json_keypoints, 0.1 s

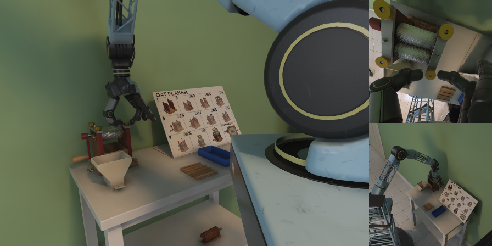R 516 -558 962, 0 0 -100, -60 -80 0, 31, tips 0 -28 157, 30 113 166, 0 26 160, -30 112 168. Base. Camera 216 295 1155, 9 -97 -22, -100 -9 -4
{"arm": {"points": [515.9, -558.0, 1082.0, 530.8, -537.6, 962.1, 500.7, -578.2, 962.0], "thumb": [0.0, -28.3, 157.2], "index": [30.3, 113.2, 165.8], "middle": [0.0, 25.5, 159.7], "ring": [-30.3, 111.7, 167.8]}, "base": [0.0, 0.0, 0.000]}

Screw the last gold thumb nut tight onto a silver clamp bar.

{"arm": {"points": [515.7, -557.8, 1082.7, 528.0, -539.2, 962.8, 504.4, -576.5, 962.7], "thumb": [0.0, -22.7, 157.6], "index": [30.3, 124.4, 157.0], "middle": [0.0, 22.4, 160.2], "ring": [-30.3, 124.7, 156.6]}}
